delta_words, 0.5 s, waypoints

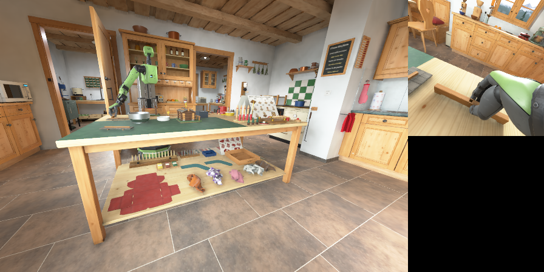R -949 207 1445, 11 97 -21, -93 3 -36, 7, tips 15 35 124, 24 57 125, 7 57 125, -10 41 59. Base. Camera 988, 1 27 96, 100 -2 0

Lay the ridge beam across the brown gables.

R up 43 close 7t501514495i498492497m500493497r500501498 B500500500
